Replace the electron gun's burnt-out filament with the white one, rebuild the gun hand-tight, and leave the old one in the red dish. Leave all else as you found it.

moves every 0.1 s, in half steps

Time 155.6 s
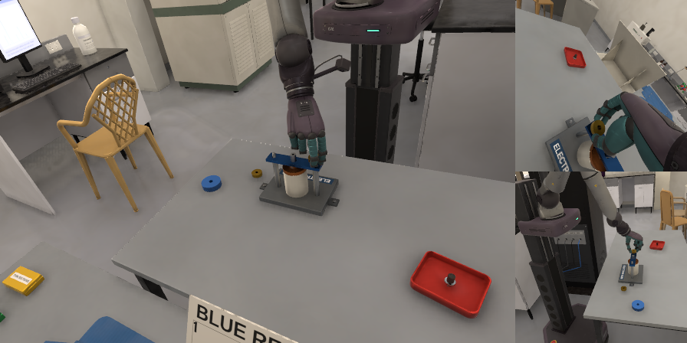C536 R516613410501600501500501400022t512524624i524560625m505562625r490543556l478542551e500481472

R496498501500590502500
R495498503500586502500t505515497i499495498
R497498504500560502500
R497498504500532502500
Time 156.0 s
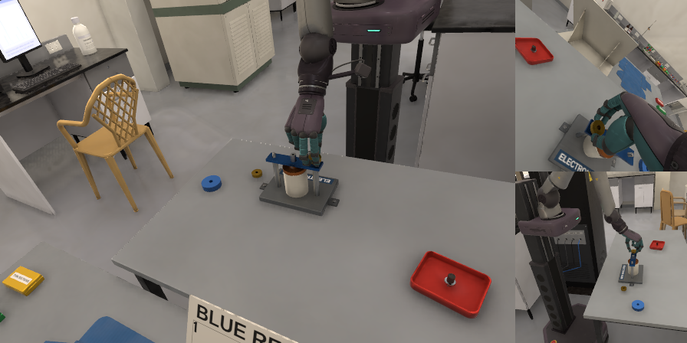C536 R515613410501600500459500409022t514524624i524561625m505562625r490543556l478542551e520475457

hold
hold
hold
hold
hold
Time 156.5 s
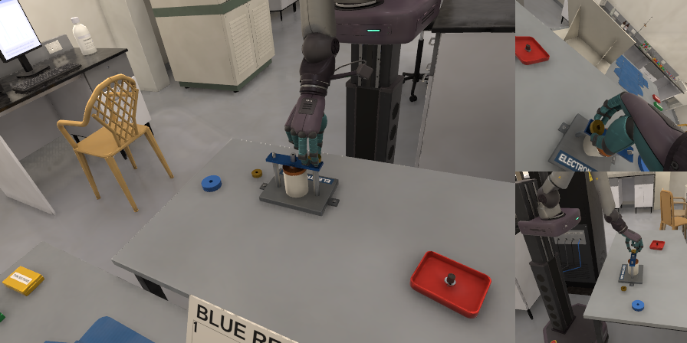C536 R515613410500600500455500411022t515524624i524561625m505561625r490543556l478542551e523475456

R500500502
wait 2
Rt501508498i499497499m500497498
R498498502t500501500i500501500m500500501
R496500497500494500500t500498500i500502500m500502500
R495502493500488500500t500496500i500504500m500504500
R492504485500488500500t500491500i500513500m500514500r500499502l500499501
R491504476t500479499i500524500m500524500r500497503l501497503
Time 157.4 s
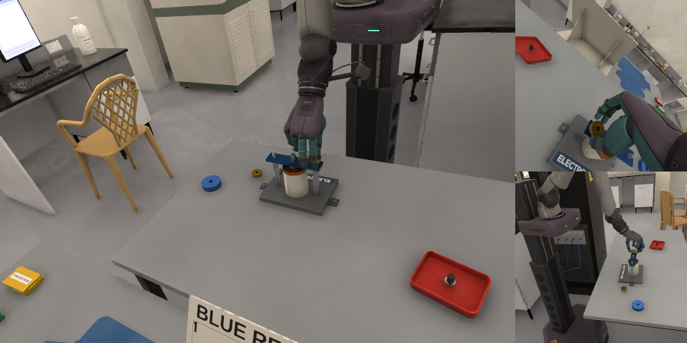C536 R514613409500600500460500409035t515517624i524567625m506567625r490543556l478542551e521476456

R501502464t500471498i500527500m500527500r500498506l500499504
R511500453t500475498m501518500r500499504l500499503
R508500447t500495500l500501504
R494500448t500507501r500500502l501499504
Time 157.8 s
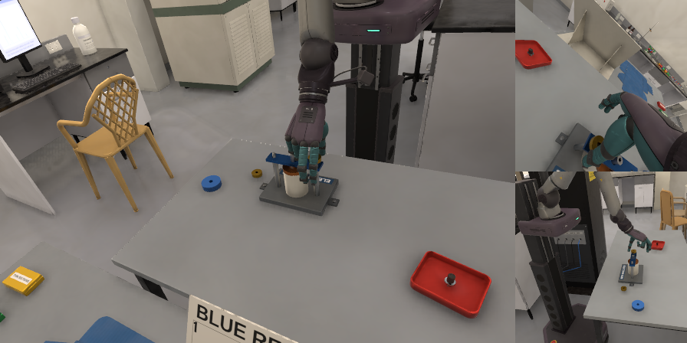C536 R514613402500600500461500408089t515489623i524593625m506593625r490540561l478540555e523477453

R476500460m500501500r500500502l501499504
R464498470t499508501r500500502
R459496488t496509501r500500502
R461498506t493508500r500500502
